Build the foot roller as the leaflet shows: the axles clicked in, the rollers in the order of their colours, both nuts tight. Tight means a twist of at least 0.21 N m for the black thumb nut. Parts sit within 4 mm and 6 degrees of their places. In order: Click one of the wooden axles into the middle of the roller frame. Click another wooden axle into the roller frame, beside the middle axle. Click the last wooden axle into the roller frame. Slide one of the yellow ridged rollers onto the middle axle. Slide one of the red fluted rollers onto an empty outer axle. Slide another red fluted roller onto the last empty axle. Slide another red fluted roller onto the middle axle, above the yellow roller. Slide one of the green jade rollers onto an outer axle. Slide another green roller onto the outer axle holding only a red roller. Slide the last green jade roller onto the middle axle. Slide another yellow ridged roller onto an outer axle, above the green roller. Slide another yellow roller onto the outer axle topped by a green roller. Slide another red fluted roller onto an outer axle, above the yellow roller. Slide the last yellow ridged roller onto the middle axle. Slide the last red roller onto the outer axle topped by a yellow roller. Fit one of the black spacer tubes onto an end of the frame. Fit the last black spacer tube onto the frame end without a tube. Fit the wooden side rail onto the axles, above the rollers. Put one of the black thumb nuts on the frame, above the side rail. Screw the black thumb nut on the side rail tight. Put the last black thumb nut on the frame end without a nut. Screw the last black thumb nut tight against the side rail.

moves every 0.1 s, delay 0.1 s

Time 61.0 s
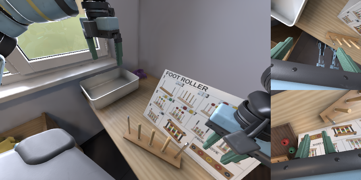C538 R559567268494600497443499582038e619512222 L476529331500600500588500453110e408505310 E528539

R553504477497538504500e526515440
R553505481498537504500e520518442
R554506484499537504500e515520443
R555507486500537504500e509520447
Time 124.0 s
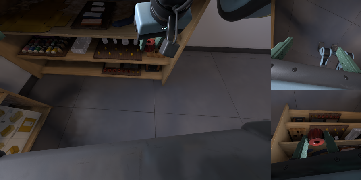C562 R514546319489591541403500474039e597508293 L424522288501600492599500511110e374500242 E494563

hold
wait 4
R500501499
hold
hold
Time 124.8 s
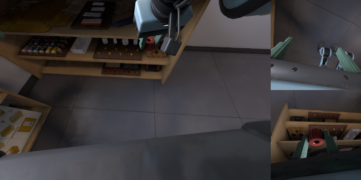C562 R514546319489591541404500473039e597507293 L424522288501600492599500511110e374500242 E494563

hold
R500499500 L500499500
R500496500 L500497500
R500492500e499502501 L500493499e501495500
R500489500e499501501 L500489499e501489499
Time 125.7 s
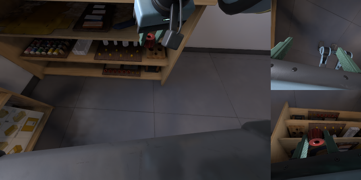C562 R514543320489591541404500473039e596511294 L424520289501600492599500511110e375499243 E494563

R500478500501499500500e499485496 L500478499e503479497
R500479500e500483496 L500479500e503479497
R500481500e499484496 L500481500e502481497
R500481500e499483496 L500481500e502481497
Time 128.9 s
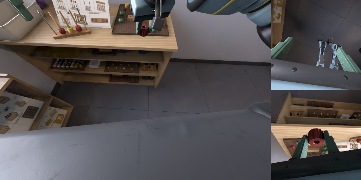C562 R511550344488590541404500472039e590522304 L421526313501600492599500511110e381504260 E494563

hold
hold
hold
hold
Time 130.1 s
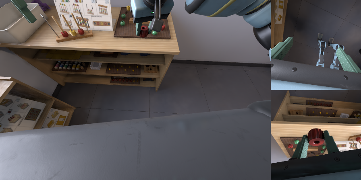C562 R511551344488591541404500472039e591522303 L421527314501600492599500511110e382504259 E494563

B537524501
B541526501
B546529501
B549532501
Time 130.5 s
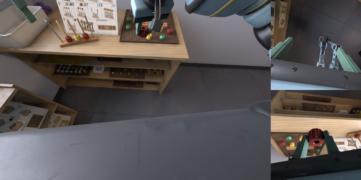C562 R511551344488591541404500472039e592522302 L421527314501600492599500511110e383504258 E494563

B552534501
B555536502
B558538502
B560538502
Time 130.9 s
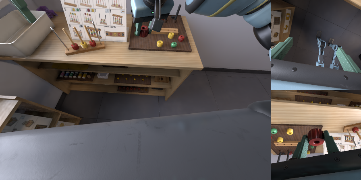C562 R511551344488591541404500472039e593522301 L421527314501600492599500511110e384504257 E494563

B560538501
B559538501
B558538501
B557537502
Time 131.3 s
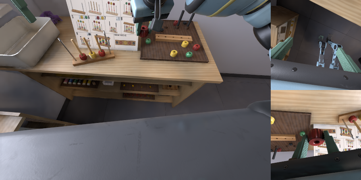C562 R511551344488591540404500472039e592522301 L421527314501600492599500511110e384504257 E494563

B555536502
B552534502
B549532501
B545529501
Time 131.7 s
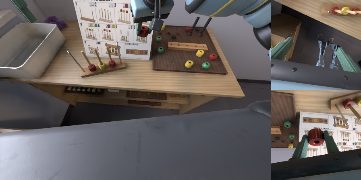C562 R511551344488591540404500472039e592522301 L421527314501600492599500511110e383504257 E494563

B541526501
B536523501
B531520501
B525516501
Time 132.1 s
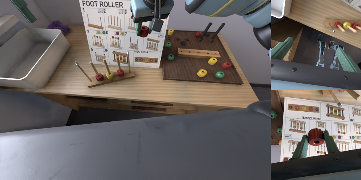C562 R511551344489591540404500472039e592522302 L421528314501600491599500511110e383504258 E494563

B519512500
B512508500
B506504500
hold
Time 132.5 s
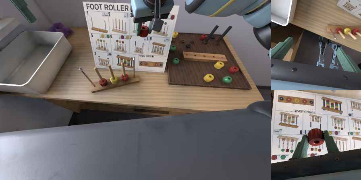C562 R511551344489591540404500472039e591522303 L421528314501600491599500511110e382504259 E494563

hold
hold
hold
R500499500
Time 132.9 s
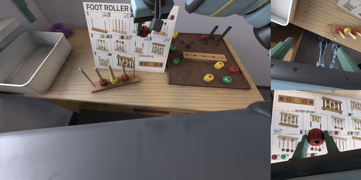C562 R511551344488591540404500472039e590522304 L421527314501600492599500511110e381504260 E494563

R500494500
R498488499
R490489493
R481493485
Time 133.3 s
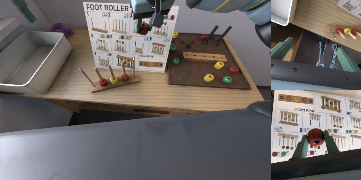C562 R511548344488591540404500473039e589520304 L421527314501600492599500511110e381504260 E494563

R467500475
R457506468
R452513463
R451517462
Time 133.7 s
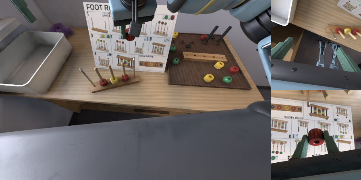C562 R495549332489591541404500473039e579518306 L421527314501600492599500511110e381504260 E494563

R456520466
R462522471499501500500
R474520480
R487516490
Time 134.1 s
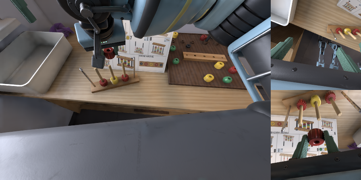C562 R477558318489591540404500473039e560520306 L421527314501600492599500511110e381504260 E494563

R496509497
R499503499
hold
hold
hold
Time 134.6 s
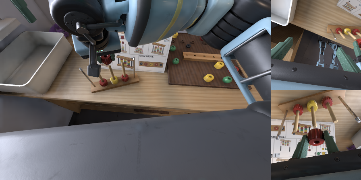C562 R475561317489591540404500473039e557522306 L421527314501600492599500511110e381504260 E494563

hold
R501499500
hold
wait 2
R500508500
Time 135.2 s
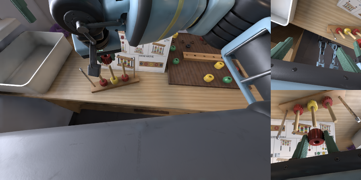C562 R475561317489591540404500473039e557522306 L421527314501600492599500511110e381504260 E494563

R499515500
R499516500501500501500
R500514500
R501517500500500500500
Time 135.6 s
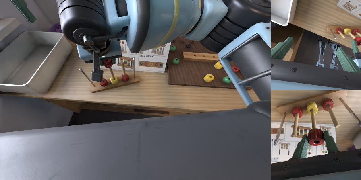C562 R475566317488590541404500473039e557524306 L421527314501600492599500511110e381504260 E494563

R500522500
R500530500
R500537500
R500540499
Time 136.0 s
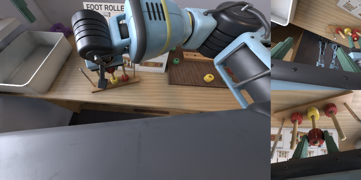C562 R475577317489590541404500473039e558530307 L421527314501600492599500511110e381504260 E494563

R500538499
R500526500
R500513500
R500505500499500500500
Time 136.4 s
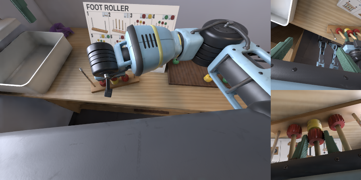C562 R475591317489590541404500473039e558538307 L421527314501600492599500511110e381504260 E494563

hold
hold
hold
R500499500500500500510
R500499500500500500507
